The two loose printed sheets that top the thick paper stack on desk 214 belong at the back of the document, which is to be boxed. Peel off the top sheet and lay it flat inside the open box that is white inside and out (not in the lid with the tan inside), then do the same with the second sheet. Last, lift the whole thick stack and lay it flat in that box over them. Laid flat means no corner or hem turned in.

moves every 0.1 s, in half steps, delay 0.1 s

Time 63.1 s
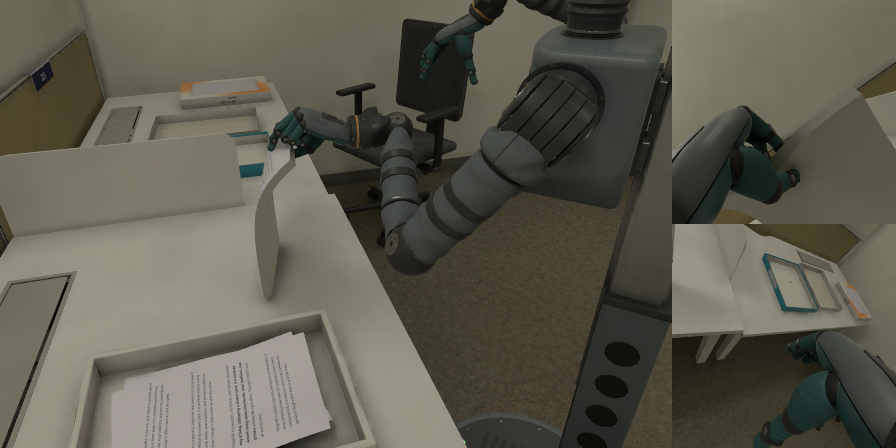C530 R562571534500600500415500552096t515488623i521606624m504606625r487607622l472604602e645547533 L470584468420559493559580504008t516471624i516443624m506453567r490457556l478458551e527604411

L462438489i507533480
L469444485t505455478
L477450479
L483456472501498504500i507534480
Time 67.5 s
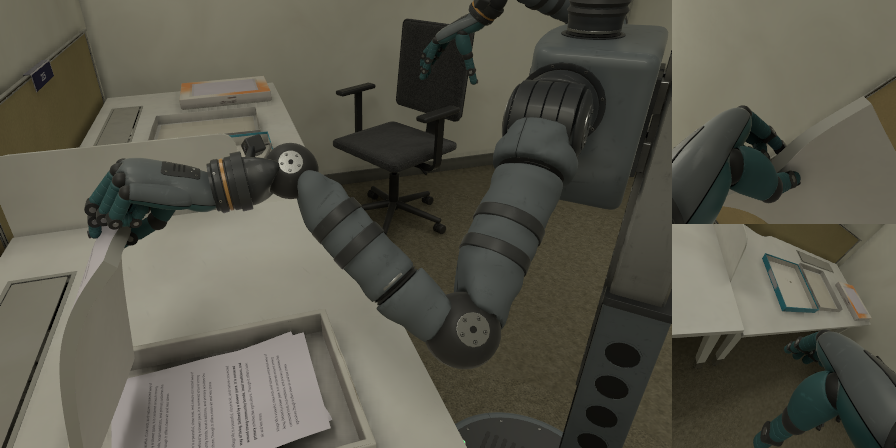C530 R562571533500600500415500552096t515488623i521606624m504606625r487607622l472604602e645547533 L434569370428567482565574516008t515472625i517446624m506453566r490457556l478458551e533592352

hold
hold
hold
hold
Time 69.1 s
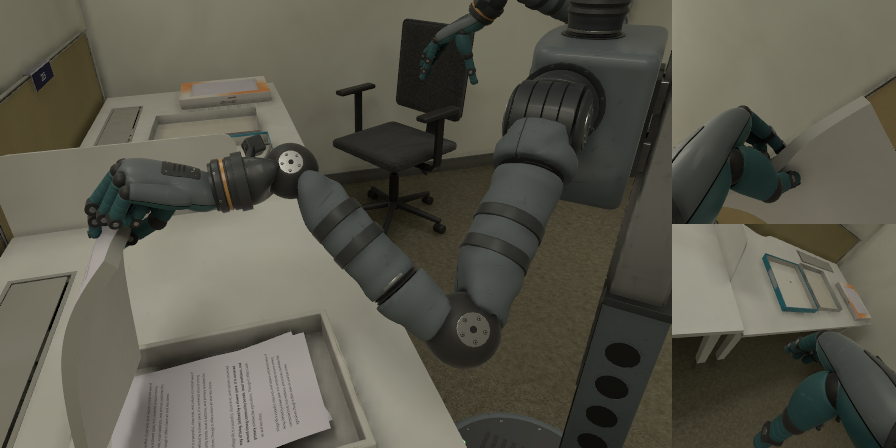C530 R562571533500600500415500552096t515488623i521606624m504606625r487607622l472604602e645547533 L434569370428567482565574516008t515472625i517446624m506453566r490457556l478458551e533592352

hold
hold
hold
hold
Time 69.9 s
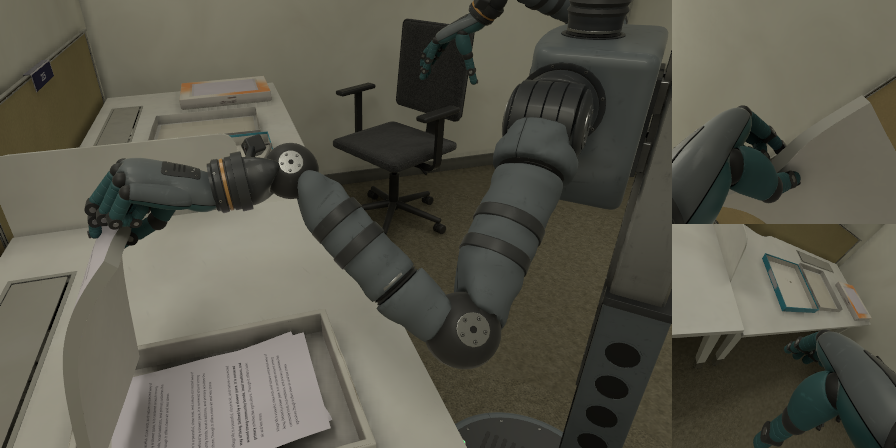C530 R562571533500600500415500552096t515488623i521606624m504606625r487607622l472604602e645547533 L434569370428567482565574516008t515472625i517446624m506453566r490457556l478458551e533592352

hold
hold
hold
hold
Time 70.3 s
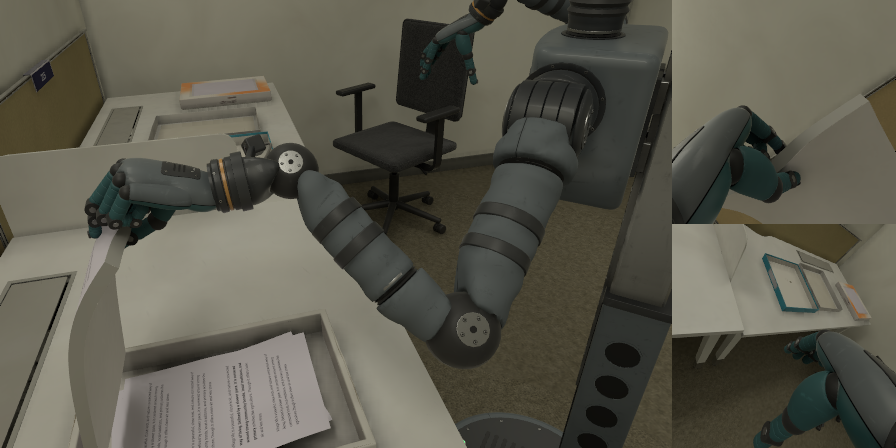C530 R562571533500600500415500552096t515488623i521606624m504606625r487607622l472604602e645547533 L434569370428567482565574516008t515472625i517446624m506453566r490457556l478458551e533592352

hold
hold
hold
hold
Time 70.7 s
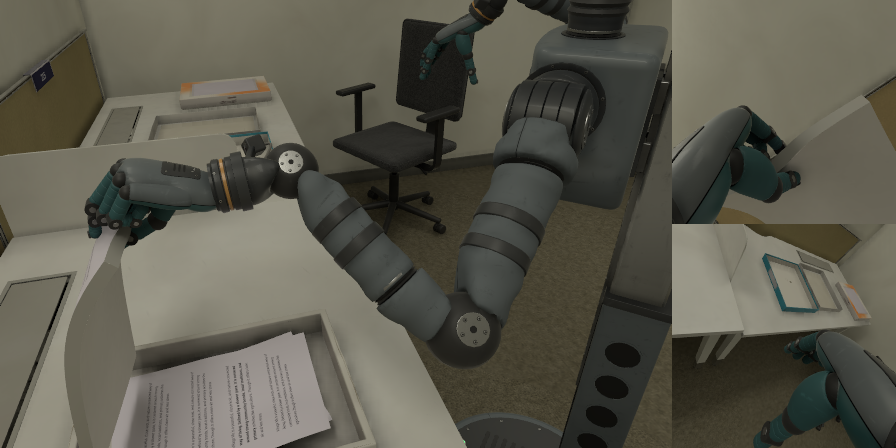C530 R562571533500600500415500552096t515488623i521606624m504606625r487607622l472604602e645547533 L434569370428567482565574516008t515472625i517446624m506453566r490457556l478458551e533592352

hold
hold
hold
hold
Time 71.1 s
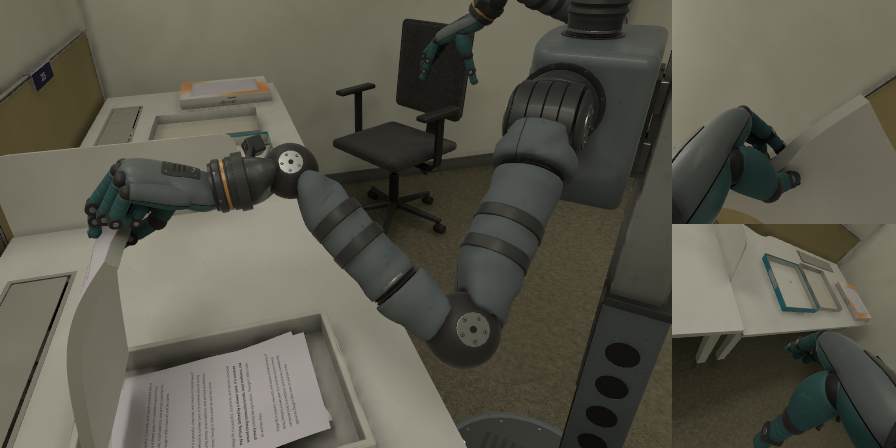C530 R562571533500600500415500552096t515488623i521606624m504606625r487607622l472604602e645547533 L434569370428567482565574516008t515472625i517446624m506453566r490457556l478458551e533592352

hold
hold
hold
hold
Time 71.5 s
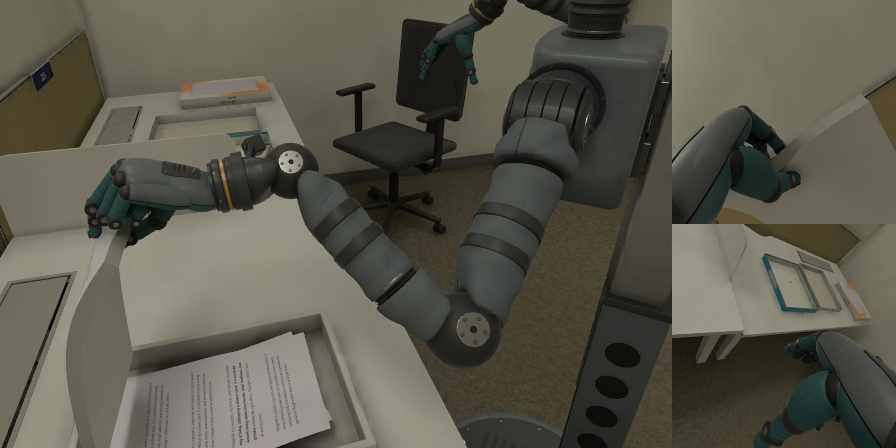C530 R562571533500600500415500552096t515488623i521606624m504606625r487607622l472604602e645547533 L434569370428567482565574516008t515472625i517446624m506453566r490457556l478458551e533592352

hold
hold
hold
hold
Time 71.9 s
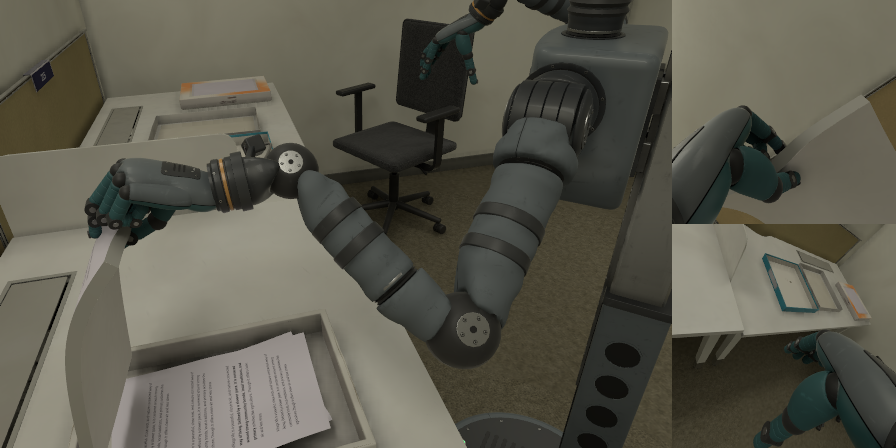C530 R562571533500600500415500552096t515488623i521606624m504606625r487607622l472604602e645547533 L434569370428567482565574516008t515472625i517446624m506453566r490457556l478458551e533592352

hold
hold
hold
hold
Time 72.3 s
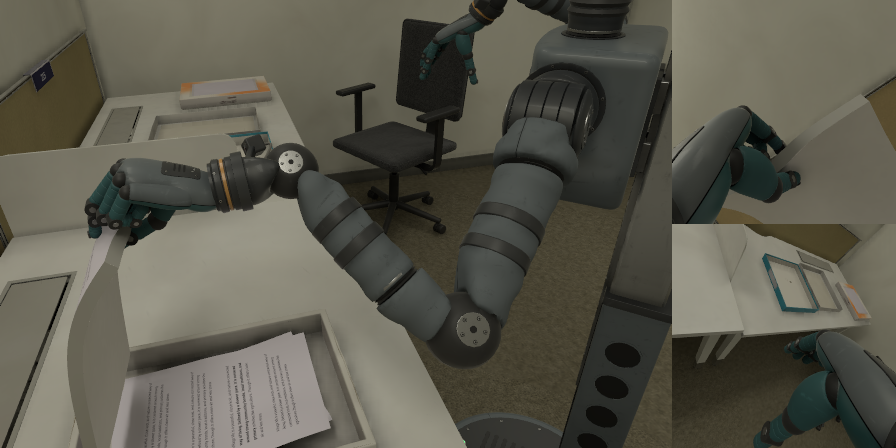C530 R562571533500600500415500552096t515488623i521606624m504606625r487607622l472604602e645547533 L434569370428567482565574516008t515472625i517446624m506453566r490457556l478458551e533592352

hold
L506508502
L506524502
L504536501
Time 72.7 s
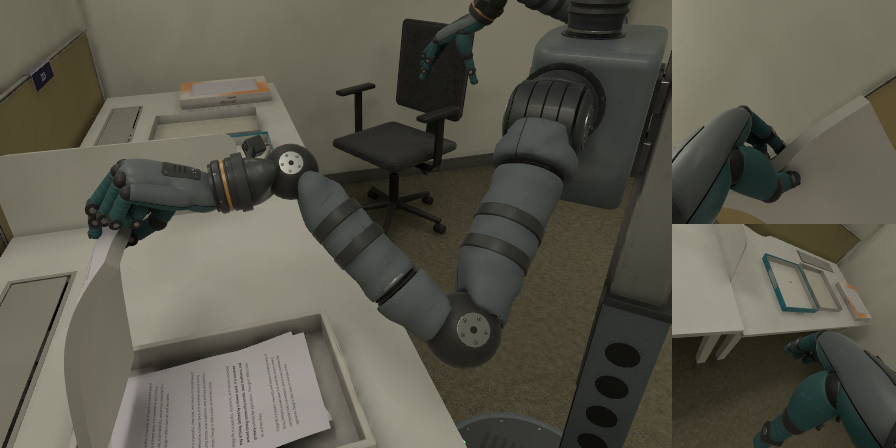C530 R562571533500600500415500552096t515488623i521606624m504606625r487607622l472604602e645547533 L434571370428567482565574516008t515472625i517446624m506453566r490457556l478458551e535594353

L504540501
L506540502t506451476
L510538501
L524532505
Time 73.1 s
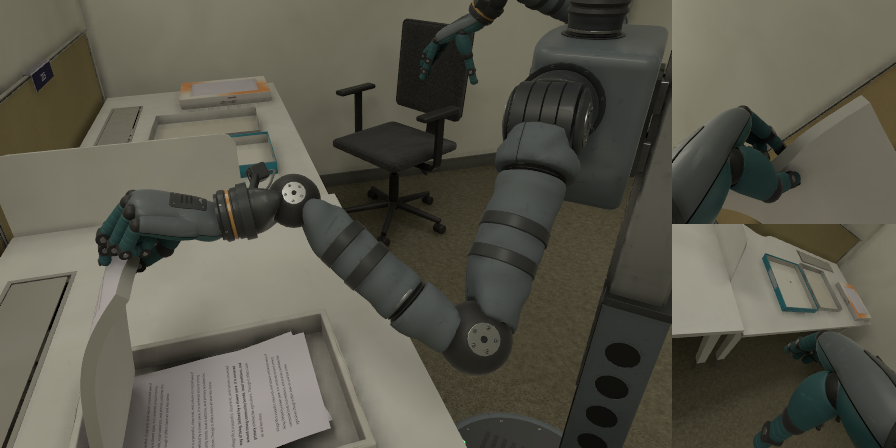C530 R562571533500600500415500552096t515488623i521606624m504606625r487607622l472604602e645547533 L435581370428567482565574516008t515472625i517446624m506453566r490457556l478458551e540599355

L537528509i507534479
L550524514
L558530516e553520505
L562536516e560520507
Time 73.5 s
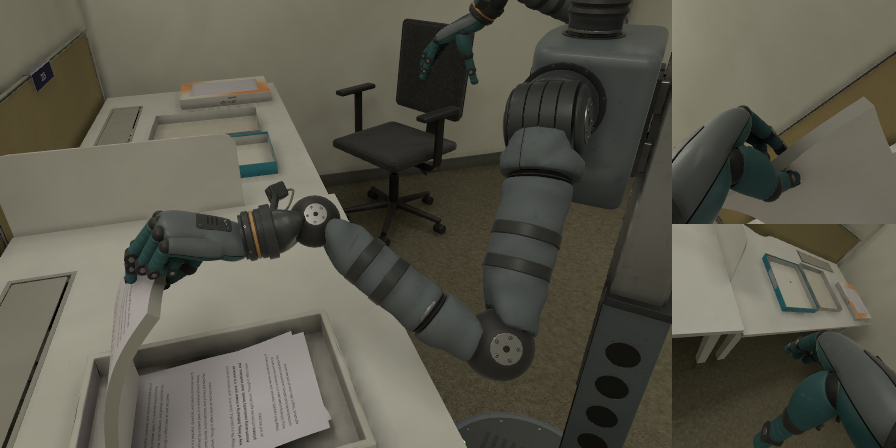C530 R562571533500600500415500552096t515488623i521606624m504606625r487607622l472604602e645547533 L441587372427566482564575516008t515472625i517445624m506453566r490457556l478458551e547603357

L564544516
L563552518m500501498
L563558518
L558562515
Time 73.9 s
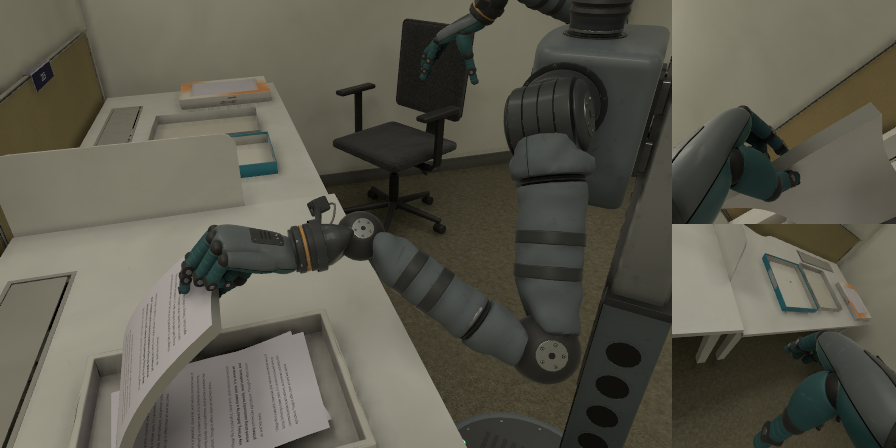C530 R562571533500600500415500552096t515488623i521606624m504606625r487607622l472604602e644547533 L457597377427566482564575515008t515472625i517445624m506453565r490457556l478458551e567609362

L556562514e579506531
L552562513501500498500t506451475i507535478m500502499e565492512
L547570511502500494500e549484495
L541572510502500492500e535482487
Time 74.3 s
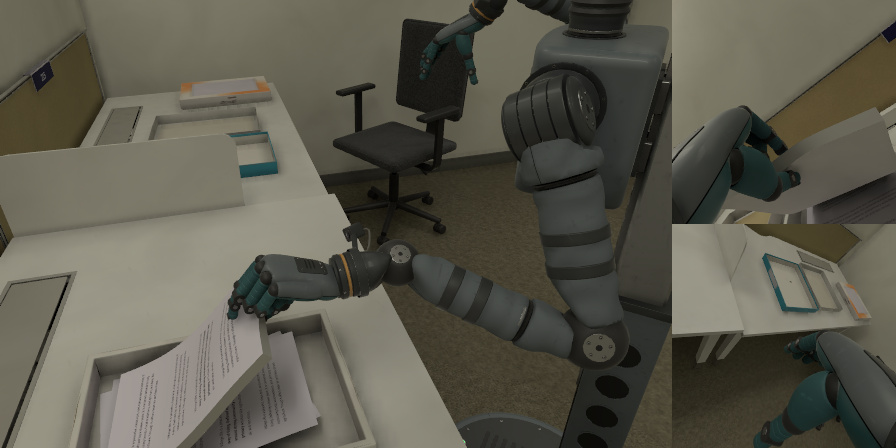C530 R562571533500600500415500552096t515488623i521606624m504606625r487607622l472604602e644547533 L467610379428567482565574516008t515472626i517446624m506453564r490457556l478458551e579609366

L535570508502502492500m500501499e522484481
L529564506503502490500t506450475e511486482
L524558505504500487500e506494493
L520554504504500485500e502498499
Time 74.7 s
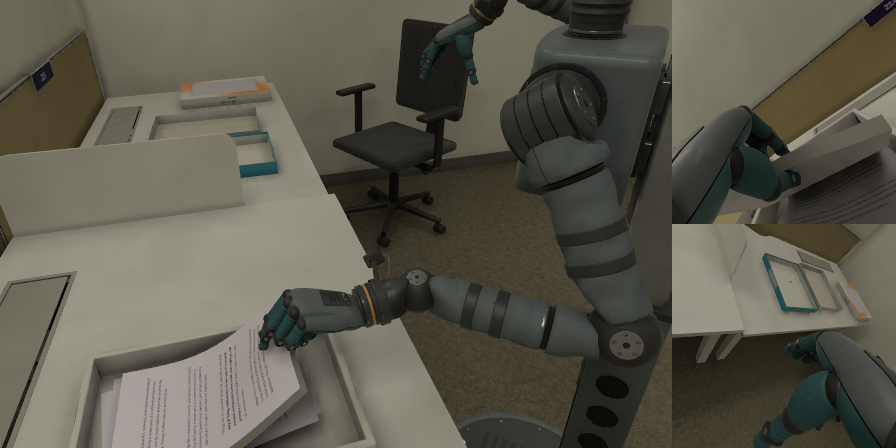C530 R562571533500600500415500552096t515488623i521606624m504606625r487607622l472604602e644547533 L476627382433572483570569517007t515473626i517446624m506454563r490457556l478458551e586606363

L516552502506500481500
L510548501506500479500
L506542500506502479500i507533479e488500497
L504526499e494502500
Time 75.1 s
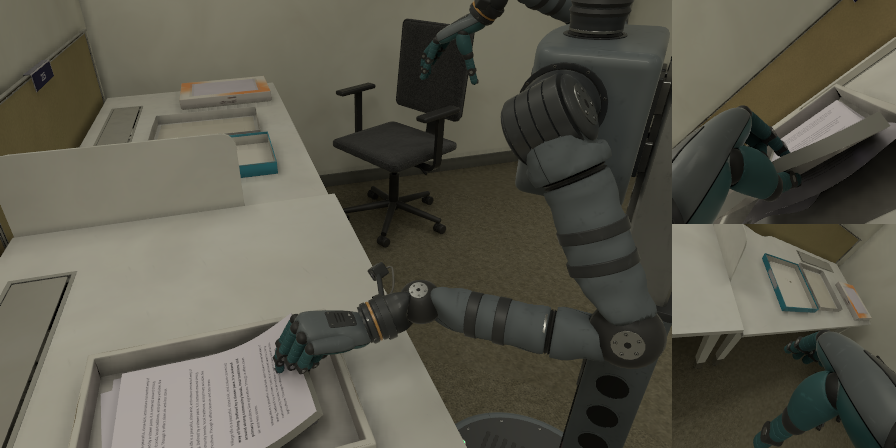C530 R562571533500600500415500552096t515488623i521606624m504606625r487607622l472604602e644547534 L479638382442580485578560519008t515474626i517448624m506455562r490457556l478458551e585606363

L502510499502500494500e496500499
hold
hold
L501500498
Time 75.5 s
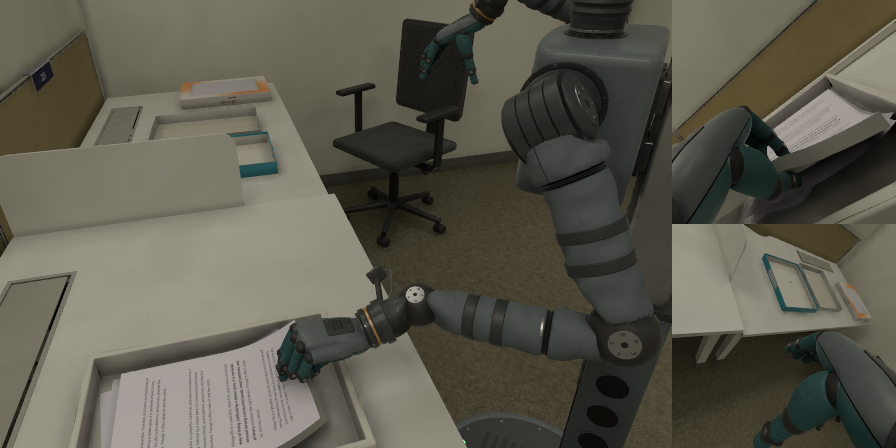C530 R562571533500600500415500552096t515488623i521606624m504606625r487607622l472604602e644547534 L479641383446583487581556520008t515474626i517448623m506455562r490457556l478458551e585606364

hold
L502502494501502496500
L505506489504502495500
L508506488504502495500
L508506488502502494500t506449475i507531480
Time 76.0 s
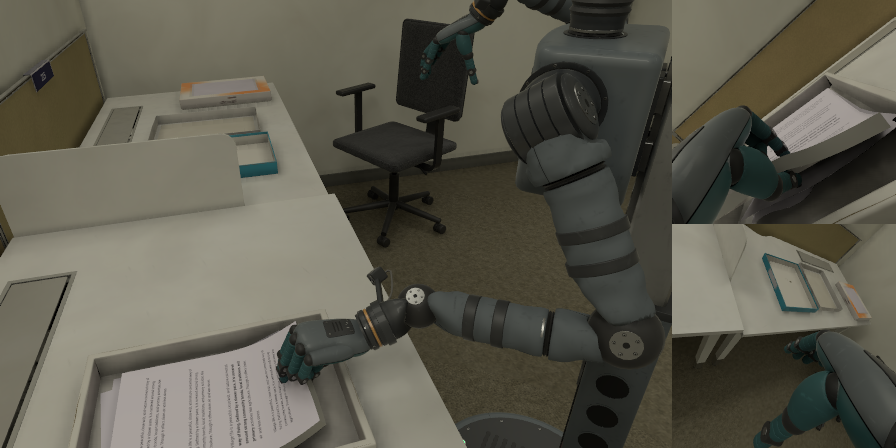C530 R562571534500600500415500553096t515488623i521606624m504606625r487607622l472604602e644547534 L480642382447584488581554520008t515474626i517448623m506455562r490457556l478458551e585605362

L507504491502502494500t504461484i504520489m500500502r500501502l500501501
Lt501486495i500497499m500502507r500501503l501502505
Lt500505498i498479502m500503508r500502508l500501506
Lt500509498i498478502m500501509r500501505l501501507
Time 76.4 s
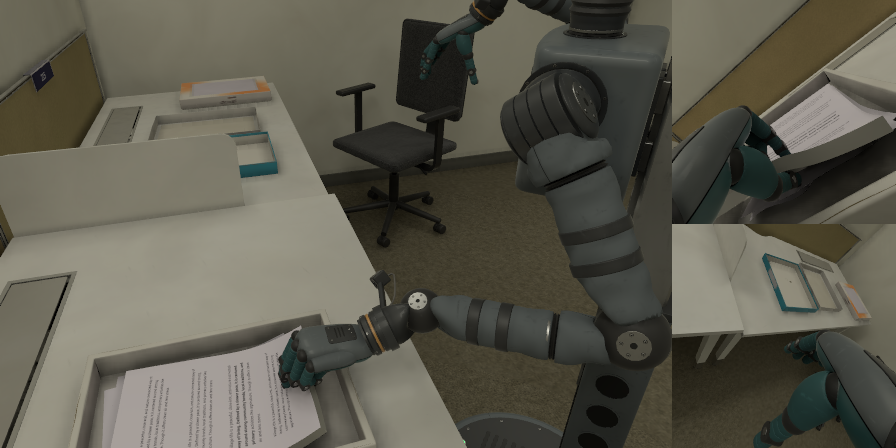C530 R562571533500600500415500552096t515488623i521606624m504606625r487607622l472604602e644547533 L481642380448585489583553519008t515473626i517446623m506455565r490458558l478460552e586604361

Lt499512500i498479502
Lt500507500i500493501m500500503r500500502
Li500501500m500500501
L502498499501500498500r500500502
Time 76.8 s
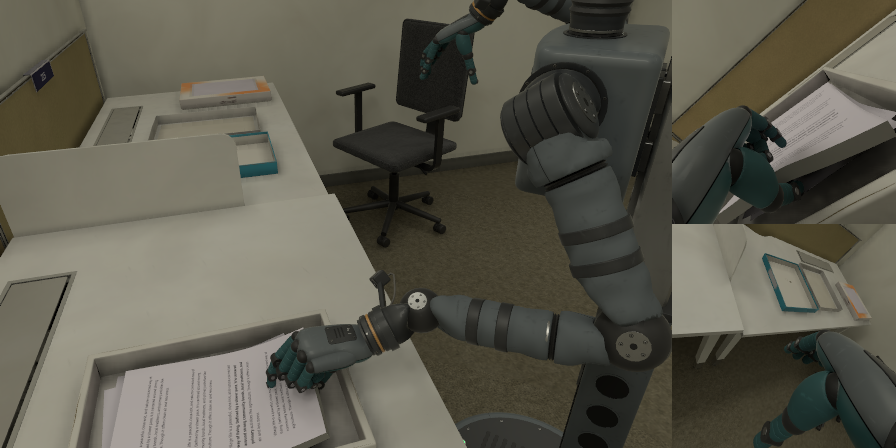C530 R562571533500600500415500552096t515488623i521606624m504606625r487607622l472604602e644547534 L481643380449585489583552519030t515484624i515422626m506457574r490459563l479461559e585604360

L516500502504498487500
L529502506505496474500t500498500i500502500r500501501
L526496505505498476500t500490499i501508499m500500499r500501500l500500499
L513486504504500485500t500497500i500498500m500499500r500501501l500501500
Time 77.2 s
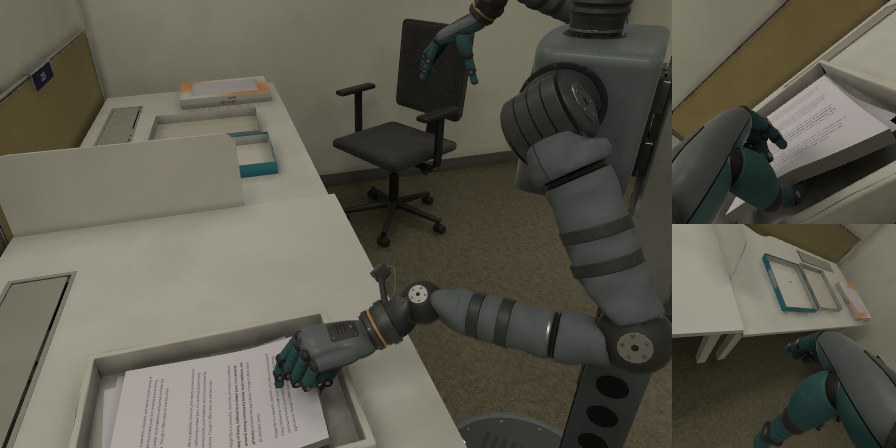C530 R562571533500600500415500552096t515488623i521606624m504606625r487607622l472604602e644547533 L485643381460591491588541522029t515486624i515426625m506457574r490460565l479461559e584602356

L504466501502500492500m500500501r500500501
L501446498502500494500l500500501
L499438496502500494500t500501500i500496500e475482470
L500440492502500494500t500502500i500497500e472480467
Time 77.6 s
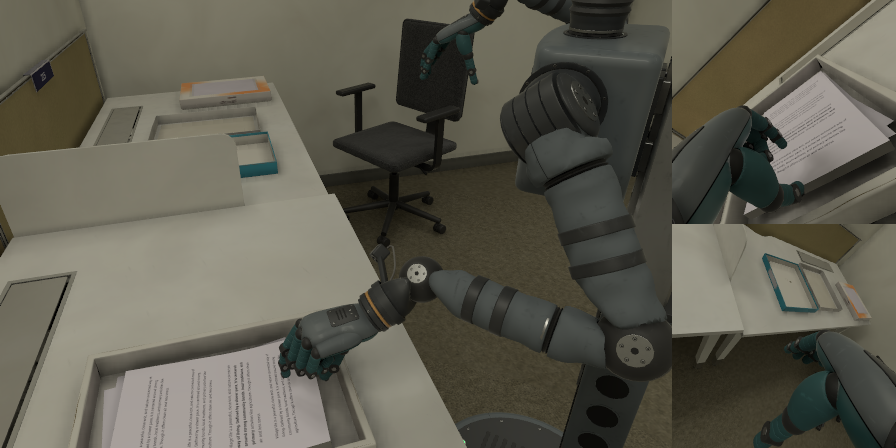C530 R562571533500600500415500553096t515488623i521606624m504606625r487607622l472604602e644547533 L486634382466594493591535523028t515484624i515423625m506457575r490460566l478461560e580599351

L498438477502500492500t500505500i500495500
L498436462503500490500t500502500i500498500
L500434450503500488500t500506500i500494500
L499432439504500487500t500502500i500498500
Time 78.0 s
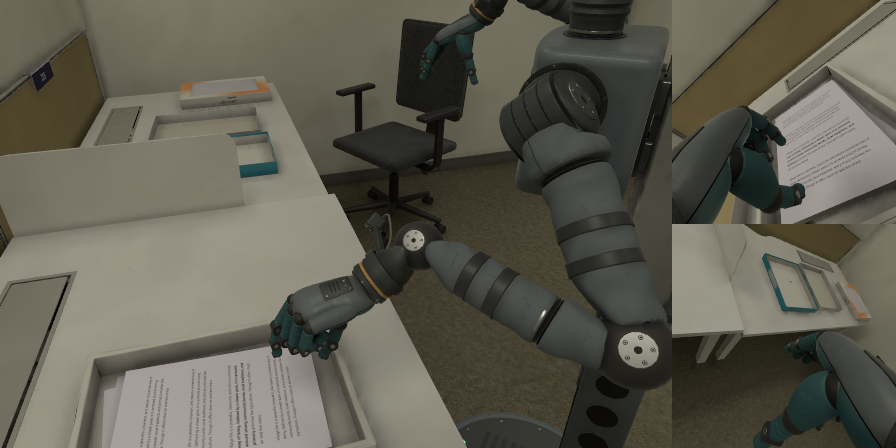C530 R562571533500600500415500552096t515488623i521606624m504606625r487607622l472604602e644547534 L486622377471595494593530523034t515487624i515419625m506457575r490460566l478461560e576594344

L498428429504500487500t500507500i500494500e492468477
L498430427504500487500t500507500i500493500e490488491
L499456454503500490500e488498499
L500484485
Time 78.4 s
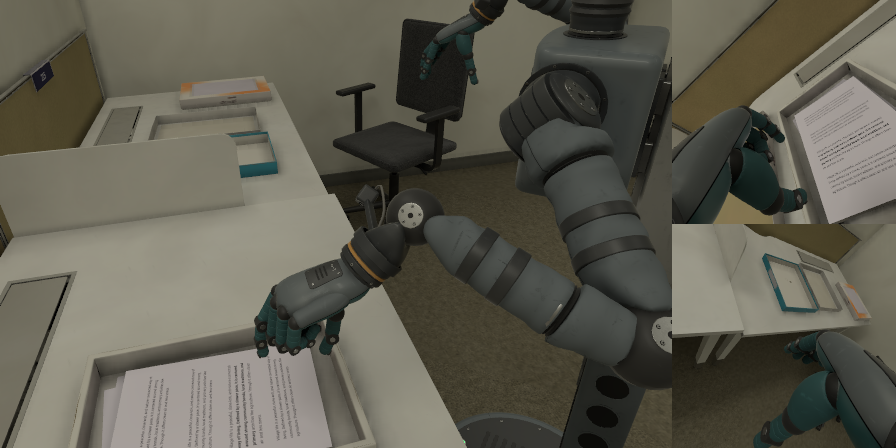C530 R562571533500600500415500552096t515488623i521606624m504606625r487607622l472604602e644547534 L486607363481598497595519524044t515494624i515412625m506457575r490460566l478461560e574587339

hold
Lt500501500
hold
hold
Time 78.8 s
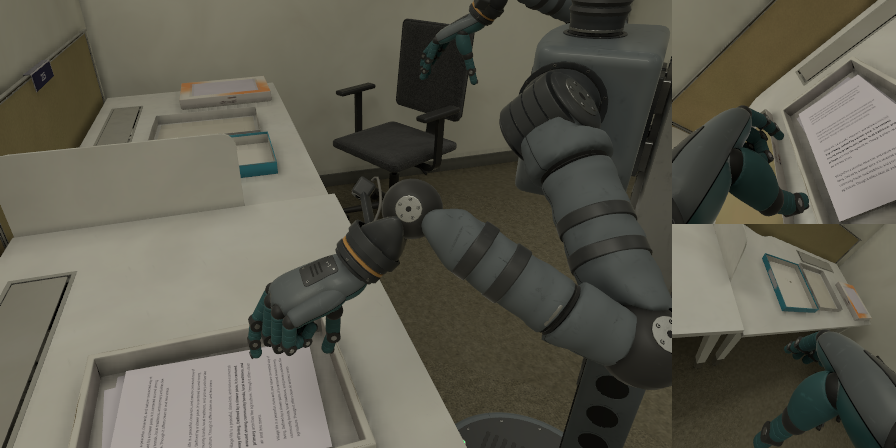C530 R562571533500600500415500552096t515488623i521606624m504606625r487607622l472604602e644547533 L486605361483598497596517524049t515497624i515410625m506457575r490460566l478461560e573587339

L501500498
L501502498
L501502498
hold
hold
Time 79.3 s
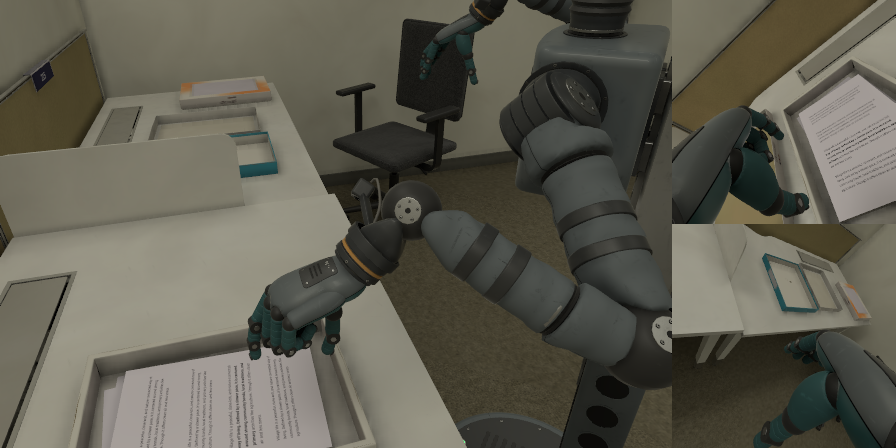C530 R562571533500600500415500552096t515488623i521606624m504606625r487607622l472604602e644547533 L485605361483598497596517524049t515497624i515410625m506457575r490460566l478461560e573587339

hold
hold
hold
hold
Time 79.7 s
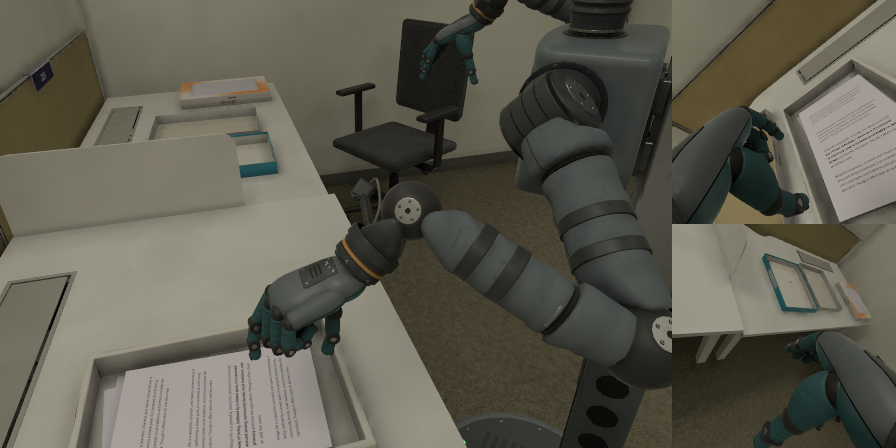C530 R562571533500600500415500552096t515488623i521606624m504606625r487607622l472604602e644547533 L485605361483598497596517524049t515497624i515410625m506457575r490460566l478461560e573587339

hold
hold
hold
hold
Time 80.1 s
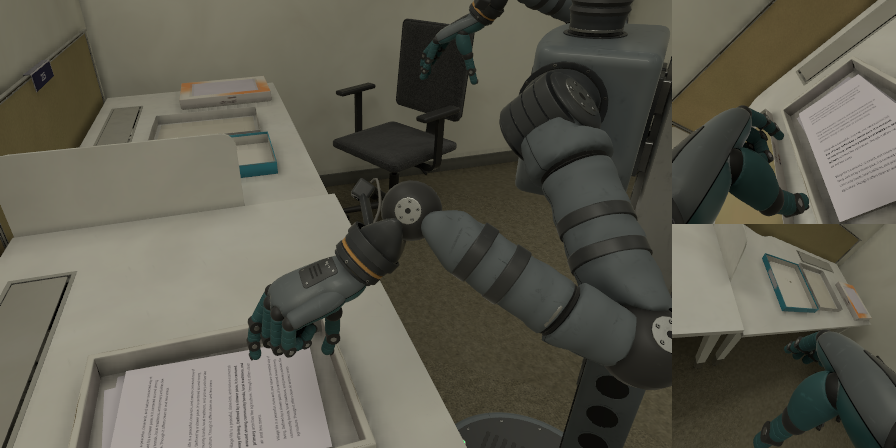C530 R562571533500600500415500552096t515488623i521606624m504606625r487607622l472604602e644547533 L485605361483598497596517524049t515497624i515410625m506457575r490460566l478461560e573587339

done
